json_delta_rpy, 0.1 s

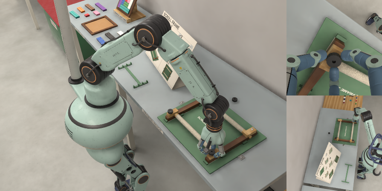R 238 -491 66, 0 0 -100, -5 100 0, 28, tips 0 -23 146, 19 11 145, -19 11 145. Base. Camera -298 -1018 1047, 33 67 -66, 86 -51 -10

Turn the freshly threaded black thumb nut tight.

{"arm": {"position": {"x": -0.1, "y": -0.2, "z": 0.4}, "rotation": {"roll": 0.0, "pitch": 0.0, "yaw": 0.6}, "grip": 0.10, "thumb": {"thumb_x": 0.0, "thumb_y": 4.8, "thumb_z": -2.3}, "index": {"index_x": -5.5, "index_y": -3.0, "index_z": -2.6}, "middle": {"middle_x": 5.6, "middle_y": -2.8, "middle_z": -2.6}}}
